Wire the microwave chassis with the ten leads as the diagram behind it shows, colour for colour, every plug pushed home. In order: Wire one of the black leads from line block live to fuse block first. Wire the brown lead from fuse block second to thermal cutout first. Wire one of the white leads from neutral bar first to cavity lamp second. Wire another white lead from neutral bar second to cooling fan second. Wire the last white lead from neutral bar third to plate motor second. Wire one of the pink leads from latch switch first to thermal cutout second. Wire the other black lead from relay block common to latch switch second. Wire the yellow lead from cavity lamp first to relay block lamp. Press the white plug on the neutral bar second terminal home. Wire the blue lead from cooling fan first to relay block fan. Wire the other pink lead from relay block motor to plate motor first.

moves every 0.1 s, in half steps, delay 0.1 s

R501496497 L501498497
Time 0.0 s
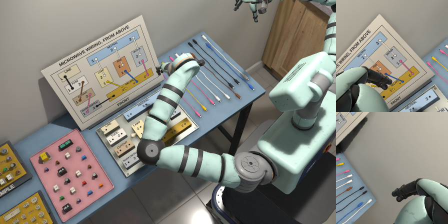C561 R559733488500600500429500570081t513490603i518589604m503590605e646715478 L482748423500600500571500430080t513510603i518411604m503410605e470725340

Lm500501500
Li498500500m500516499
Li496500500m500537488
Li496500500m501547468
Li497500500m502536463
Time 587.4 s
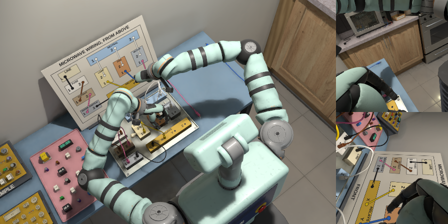C561 R456761432493588546401499486012t512522604i513556605m505537562e553719428 L475764384525591465419500442012t513478605i512444606m506463562e414760330

R522494519512468498500 L540508535e533514539
R520494519512470498500 L537508532
R513498511508480498500 L522504519
R505496502503494501500
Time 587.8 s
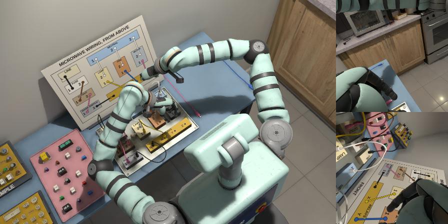C561 R460760437483584552407503463012t512522604i513556605m505537562e560723431 L483767392525591465419500442012t513478605i512444606m506463562e421762338

hold
hold
hold
hold
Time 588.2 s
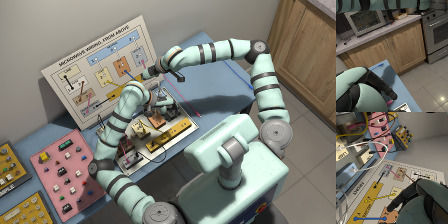C561 R460760437482584552407503462012t512522604i513556605m505537562e561723431 L483767392525591466419500441012t513478605i512444606m506463562e421762339

R501498497 L499498498
hold
R498498497
hold
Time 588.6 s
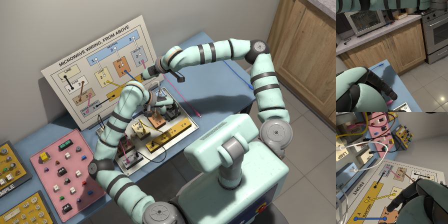C561 R460760437482584552407503463012t512522604i513556605m505537562e561723431 L483767392525591466419500441012t513478605i512444606m506463562e421762339

hold
hold
B500498500
B501491500
B501482500
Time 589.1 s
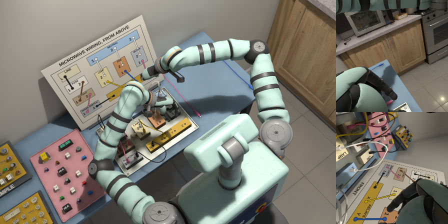C561 R460760437482584552407503463012t512522604i513556605m505537562e561723431 L483767392525591466419500441012t513478605i512444606m506463562e421762339

R509498504 B501473500
B501464499
B501456499
B502449500
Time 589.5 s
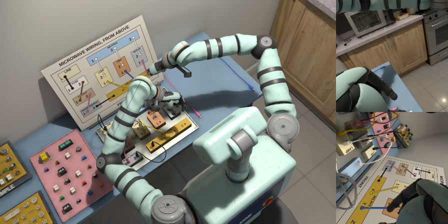C561 R468760443482584552407504463012t512522604i513556605m505537562e571723438 L492767399525591466419500441012t513478605i512444606m506463562e431762346

B502443500
B502438499
B502435499
B503434499
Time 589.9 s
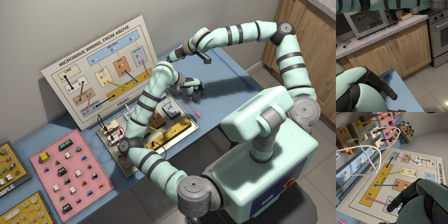C561 R489760459482584552407504463012t512522604i513556605m505537562e590723453 L512767414525591466419500441012t513478605i512444606m506463562e450762362

B503433499
B502433500
B502436500
B502439499
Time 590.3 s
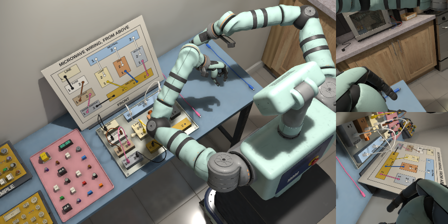C561 R513760478482584552407503463012t512522604i513556605m505537562e614723471 L536767433525591466419500442012t513478605i512444606m506463562e474762380

B502444499
B502450500
B502457500
B501465499
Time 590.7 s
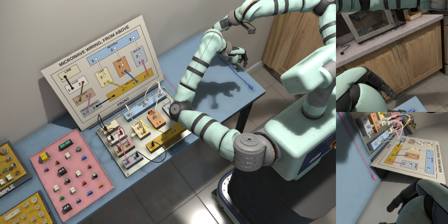C561 R534760493482584552407503463012t512522604i513556605m505537562e634723487 L557767448524591466419500442012t513478605i512444606m506463562e494762395

B501473499
B501483500
B500492500
hold
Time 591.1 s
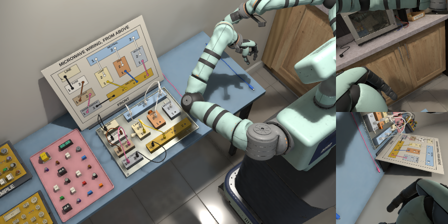C561 R544760501482584552407503463012t512522604i513556605m505537562e644723494 L567767456524591466419500442012t513478605i512444606m506463562e503762403

hold
hold
hold
hold
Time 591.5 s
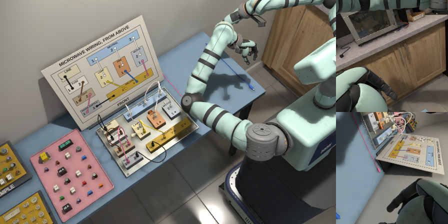C561 R543760500483584552407504463012t512522604i513556605m505537562e645723494 L566767456525591466419500442012t513478605i512444606m506463562e504762403

hold
hold
hold
R491536508506494503500t500499500i500501500 L505530497
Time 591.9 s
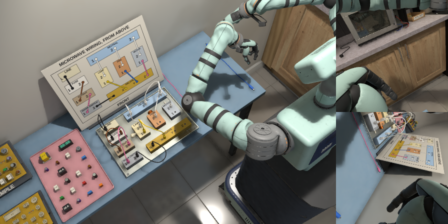C561 R544760501482584552407503463012t512522604i513556605m505537562e645723494 L567767456524591466419500442012t513478605i512444606m506463562e504762403

R481576520511488507500 L509562500
R479592523512486509500 L510572501
R479592523513486511500 L512572500
R479590523515486510500 L512572498e521556488
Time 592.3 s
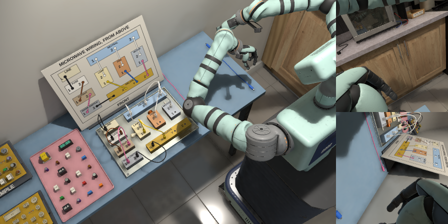C561 R540774505475580555410502457013t512521604i513557605m505537562e644733496 L568778456525591466419500442012t513478605i512444606m506463562e506770402

R480588521515486510500 L512570498
R480584521513488511500 L510568497
R480582521512488509500 L508566498
R481576520511490507500 L508560498
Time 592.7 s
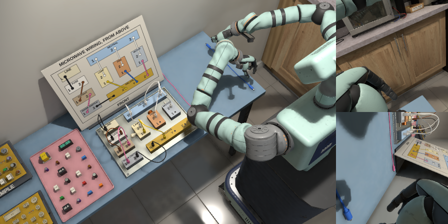C561 R534794511464572560414500448013t512521604i513557605m505537562e641749496 L570794456525591466418500442012t513478605i512444606m506463562e510781398

R485566518511492507500 L510556497
R487556514508492507500 L507550496
R489546513505494504500 L506542494e519532489
R491534512504498502500 L506536494
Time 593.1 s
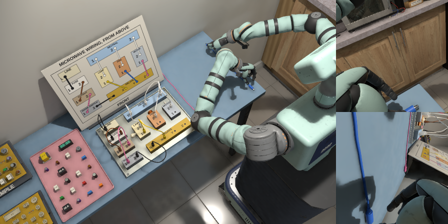C561 R530810515457566562418500442013t512521604i513557605m505537562e637758494 L572808456525591465419500442012t513478605i512444606m506463562e513789395

R493524508 L505528493
R497510502 L503512494
hold
hold
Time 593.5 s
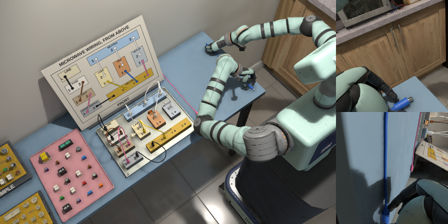C561 R528816518455564562419500442013t512521604i513557605m505537562e634760493 L573814455525591466419500442012t513478605i512444606m506463562e516793393

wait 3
R502496495
hold
hold
R503498494
Rt500502500i500499500
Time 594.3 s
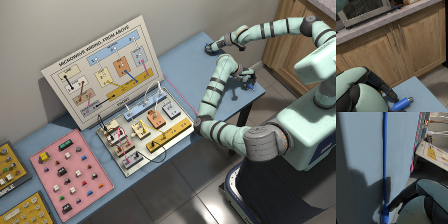C561 R528816517455564562419500442013t512521604i513557605m505537562e634761493 L573814455524591466419500442012t513478605i512444606m506463562e516793393

Rt500504500i500497500
R502498496t500504500
Rt500504500i500497500
Rt500503500i500496500
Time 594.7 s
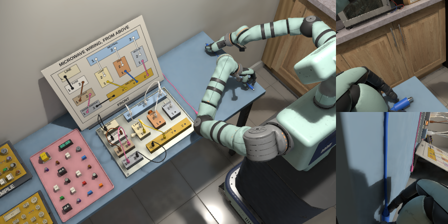C561 R529816517455564562419500442008t512525604i513555605m505537562e634761493 L573814455524591466419500442012t513478605i512444606m506463562e516793393

Rt500503500
Rt500503500i500496500
Rt500503500i500496500
Rt500503500i500495500
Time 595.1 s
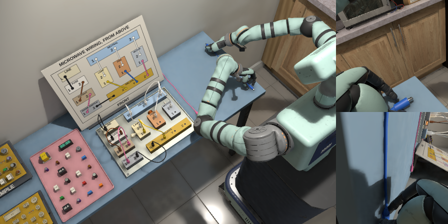C561 R529816517455564562419500442004t512528604i513551605m505537562e634761493 L573814455524591466419500442012t513478605i512444606m506463562e516793393

Rt500499500i500497500
Rt501504499i501494498m500500499
Rt501510497i502490496m500500497
Rt502515495i503487494
